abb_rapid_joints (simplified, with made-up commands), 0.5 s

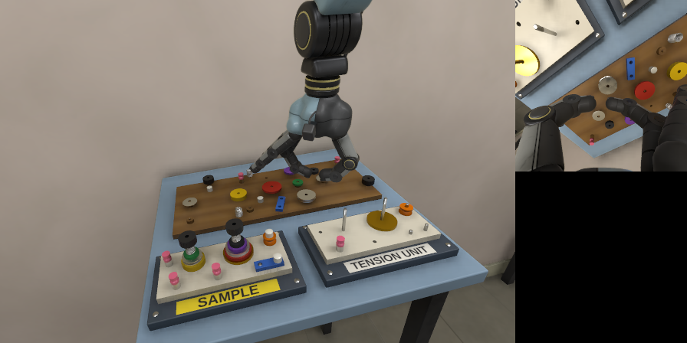R joints 22 28 -2 117 5 33 -48, 595 -225 70, 4 1 -100, 94 34 4, 15, tips 0 -20 158, 30 125 157, 0 18 161, -30 124 157. Torso joints 524. Base. Camera 307 201 382, 64 -59 -50, -71 -70 -8
MoveAbsJ [22.0,28.5,-1.9,117.1,4.5,32.8,-47.6], v10, fine, tool0;
g_MoveTo 14.6;
Set_thumb [0.0,-20.3,158.2];
Set_index [30.3,124.7,157.0];
Set_middle [0.0,17.5,160.5];
Set_ring [-30.3,124.2,157.3];
Set_torso [523.9];
Set_base [0.0,0.0,0.0];

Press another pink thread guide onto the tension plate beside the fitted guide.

MoveAbsJ [18.7,36.9,2.4,101.2,1.2,39.7,-52.0], v300, fine, tool0;
g_MoveTo 14.4;
Set_thumb [0.0,-20.1,158.1];
Set_index [30.3,124.8,157.3];
Set_middle [0.0,17.4,160.6];
Set_ring [-30.3,124.1,157.4];
